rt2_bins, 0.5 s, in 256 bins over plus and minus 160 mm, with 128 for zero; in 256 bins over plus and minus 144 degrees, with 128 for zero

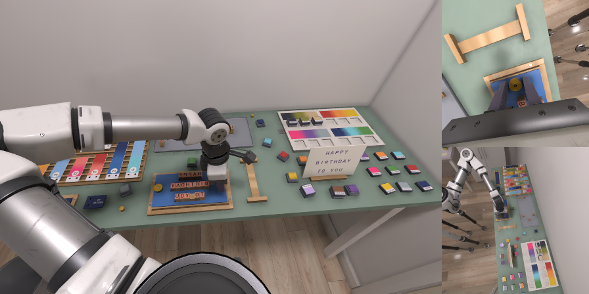R 575 -92 42, -2 -9 -100, -97 23 0, 33. Base. Head -13 48. Camera 247 -18 570, 65 -15 -74, -22 -98 0

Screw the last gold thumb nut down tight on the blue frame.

0 128 128 128 131 127 128 227 128 128 128 128 128
